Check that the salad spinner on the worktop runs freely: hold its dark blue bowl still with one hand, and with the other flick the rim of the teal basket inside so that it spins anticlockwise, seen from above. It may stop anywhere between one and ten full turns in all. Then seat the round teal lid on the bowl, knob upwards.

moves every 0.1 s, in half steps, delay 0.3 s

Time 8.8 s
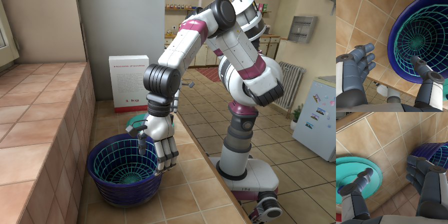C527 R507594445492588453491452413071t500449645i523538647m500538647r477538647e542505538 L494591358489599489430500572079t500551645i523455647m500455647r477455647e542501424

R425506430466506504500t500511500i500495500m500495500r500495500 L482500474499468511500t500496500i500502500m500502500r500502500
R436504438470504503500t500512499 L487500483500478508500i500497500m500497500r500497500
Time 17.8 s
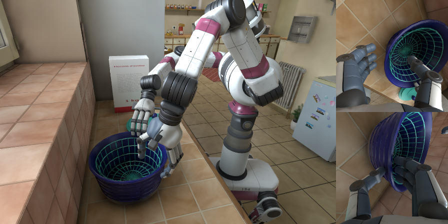C527 R478606412486567427488425434020t500476645i523513646m500513646r477513646e523552524 L494593357475597498412478542069t500544645i523458646m500458647r477457646e545499418

Ri500496500m500496500r500496500 L494522495491496498500
Ri500496500m500496500r500496500 L500510500
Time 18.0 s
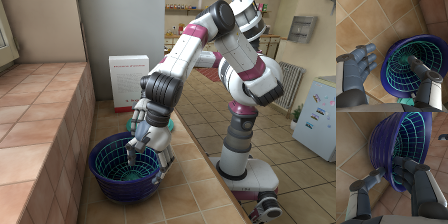C527 R478605412486567427488425434017t500476645i523511646m500511646r477511646e523552524 L488596352481597489409486539070t500544645i523457646m500457647r477457646e537507420

Rt500502500i500500499m500500499r500500499
Rt500507498i500498499m500498499r500498499
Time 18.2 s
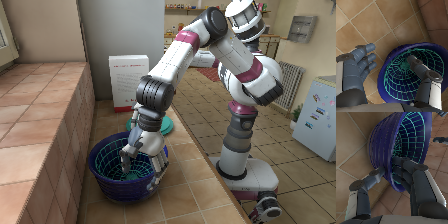C527 R478606412486567427488425434015t500476645i523509646m500509646r477509646e523552524 L486598350482597485408489538070t500544645i523457646m500457647r477457646e535508420

Rt500513496i500496498m500496498r500495498
Rt500516494i500493497m500493497r500492497
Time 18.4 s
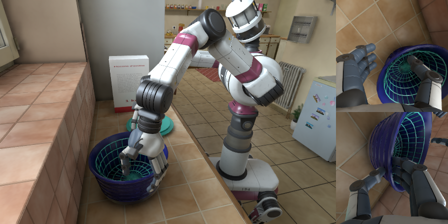C527 R478605412486567427488425434013t500476645i523507647m500507646r477507647e523552524 L486599350482597483408490538070t500544645i523457646m500457647r477457646e535509421

R501500502i500492497 L503506503
R501500504t500513495i500490496m500495498r500491496 L504514507
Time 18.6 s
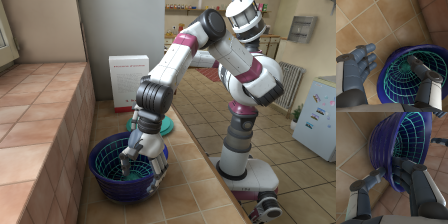C527 R478605412486567427488425434012t500477645i523507646m500506646r477507646e523552524 L486600350482597483408490538070t500544645i523457646m500457646r477457646e535509421

R502498506t500512496r500490496 L502512506
hold
